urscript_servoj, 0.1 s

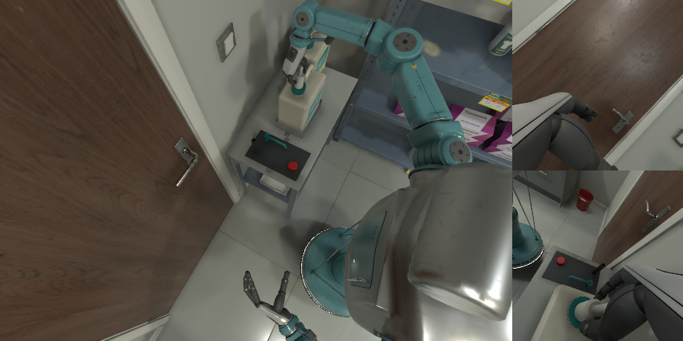R joints 115 62 -111 57 117 -87 -66, 491 -512 328, -23 -26 -94, 46 82 -34, 18, tips 15 24 124, 15 68 125, 6 44 63. L joints -20 48 -20 124 46 21 69, 377 160 261, 35 -93 7, -92 -36 -12, 96, tips 15 12 123, 21 -106 124, 4 -106 125. Torso joints 303. Base. Camera 362 143 1131, 18 -31 -93, -94 -35 -6
servoj([2.0017, 1.0782, -1.9357, 0.9871, 2.0412, -1.5110, -1.1546]) # right
rq_move(208) # right
set_thumb([0.015, 0.024, 0.124]) # right
set_index([0.015, 0.068, 0.125]) # right
set_middle([0.006, 0.044, 0.063]) # right
servoj([-0.3409, 0.8401, -0.3524, 2.1615, 0.8047, 0.3619, 1.2127]) # left
rq_move(0) # left
set_thumb([0.015, 0.012, 0.123]) # left
set_index([0.021, -0.106, 0.124]) # left
set_middle([0.004, -0.106, 0.125]) # left
set_torso([0.303])
set_base([0.000, 0.000, 0.0000])

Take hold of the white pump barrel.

servoj([2.0556, 1.1735, -1.9571, 1.1375, 1.9413, -1.3678, -0.5972]) # right
rq_move(248) # right
set_thumb([0.016, 0.035, 0.122]) # right
set_index([0.016, 0.058, 0.123]) # right
servoj([-0.3433, 0.8407, -0.3492, 2.1644, 0.8060, 0.3608, 1.2120]) # left
